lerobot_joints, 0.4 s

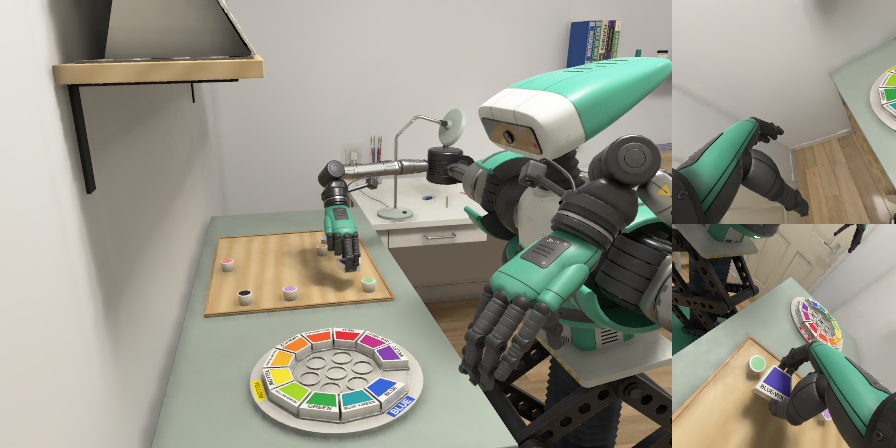R joints 113 87 -99 106 127 -83 -78, 406 -333 74, 0 -1 -100, -8 100 -1, 40, tips 15 18 124, 24 73 126, 7 74 125, -9 41 57, -21 40 52. L joints 123 106 -65 135 92 -100 43, 336 386 256, 0 0 -100, -96 -29 0, 96, tips 15 12 123, 21 -106 124, 4 -106 125, -13 -107 122, -28 -104 102. Torso joints 185. Base. Camera 586 853 570, -12 -94 -32, -99 14 -2
{"right_j1.pos": 112.6, "right_j2.pos": 87.4, "right_j3.pos": -99.3, "right_j4.pos": 106.2, "right_j5.pos": 126.7, "right_j6.pos": -82.9, "right_j7.pos": -77.7, "right_grip.pos": 42, "right_thumb_x.pos": 14.7, "right_thumb_y.pos": 18.4, "right_thumb_z.pos": 124.3, "right_index_x.pos": 24.2, "right_index_y.pos": 73.4, "right_index_z.pos": 125.6, "right_middle_x.pos": 6.6, "right_middle_y.pos": 73.8, "right_middle_z.pos": 125.4, "right_ring_x.pos": -9.4, "right_ring_y.pos": 41.0, "right_ring_z.pos": 57.3, "right_little_x.pos": -20.9, "right_little_y.pos": 39.6, "right_little_z.pos": 52.5, "left_j1.pos": 123.0, "left_j2.pos": 106.1, "left_j3.pos": -65.1, "left_j4.pos": 134.9, "left_j5.pos": 91.9, "left_j6.pos": -100.0, "left_j7.pos": 42.6, "left_grip.pos": 100, "left_thumb_x.pos": 15.1, "left_thumb_y.pos": 12.0, "left_thumb_z.pos": 123.1, "left_index_x.pos": 21.1, "left_index_y.pos": -105.7, "left_index_z.pos": 124.2, "left_middle_x.pos": 4.0, "left_middle_y.pos": -106.2, "left_middle_z.pos": 125.3, "left_ring_x.pos": -12.5, "left_ring_y.pos": -106.9, "left_ring_z.pos": 121.5, "left_little_x.pos": -28.1, "left_little_y.pos": -104.4, "left_little_z.pos": 102.2, "t1.pos": 185.2, "forward.pos": 0.0, "left.pos": 0.0, "turn_left.pos": 0.0}

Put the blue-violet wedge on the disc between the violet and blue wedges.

{"right_j1.pos": 111.4, "right_j2.pos": 83.2, "right_j3.pos": -97.0, "right_j4.pos": 119.8, "right_j5.pos": 112.5, "right_j6.pos": -60.5, "right_j7.pos": -35.0, "right_grip.pos": 26, "right_thumb_x.pos": 16.9, "right_thumb_y.pos": 47.5, "right_thumb_z.pos": 117.0, "right_index_x.pos": 22.5, "right_index_y.pos": 58.2, "right_index_z.pos": 122.3, "right_middle_x.pos": 6.0, "right_middle_y.pos": 59.4, "right_middle_z.pos": 121.1, "right_ring_x.pos": -10.4, "right_ring_y.pos": 42.0, "right_ring_z.pos": 56.3, "right_little_x.pos": -20.9, "right_little_y.pos": 40.6, "right_little_z.pos": 51.5, "left_j1.pos": 123.0, "left_j2.pos": 106.1, "left_j3.pos": -65.1, "left_j4.pos": 134.9, "left_j5.pos": 91.9, "left_j6.pos": -100.0, "left_j7.pos": 42.6, "left_grip.pos": 100, "left_thumb_x.pos": 15.1, "left_thumb_y.pos": 12.0, "left_thumb_z.pos": 123.1, "left_index_x.pos": 21.1, "left_index_y.pos": -105.7, "left_index_z.pos": 124.2, "left_middle_x.pos": 4.0, "left_middle_y.pos": -106.2, "left_middle_z.pos": 125.3, "left_ring_x.pos": -12.5, "left_ring_y.pos": -106.9, "left_ring_z.pos": 121.5, "left_little_x.pos": -28.1, "left_little_y.pos": -104.4, "left_little_z.pos": 102.2, "t1.pos": 185.2, "forward.pos": 0.0, "left.pos": 0.1, "turn_left.pos": 0.0}
